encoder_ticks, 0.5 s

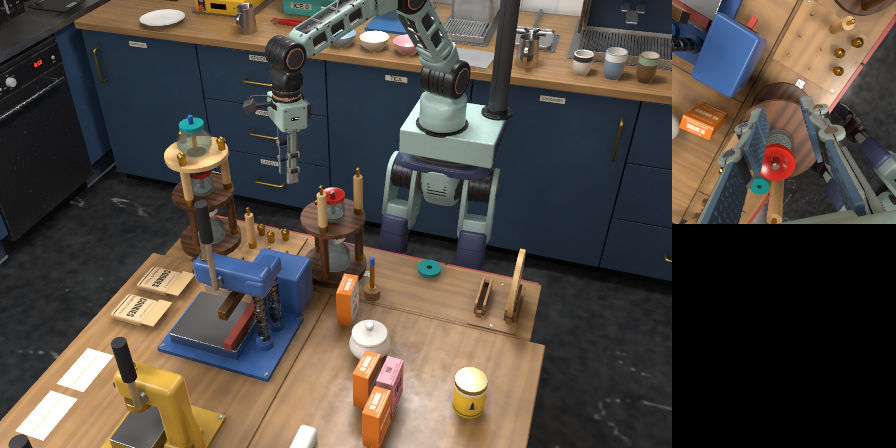R joints 16 30 -12 74 6 73 15, 553 -234 301, 5 -3 -100, -69 -73 -1, 36. Torso joints 422. Base. Camera 1775 402 1172, -74 -31 -60, -37 93 -3
2229,2391,1908,2894,2118,2875,2222,36,422,0,0,2048

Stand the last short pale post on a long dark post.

2281,2478,1820,2945,2140,2704,2399,36,422,0,0,2048
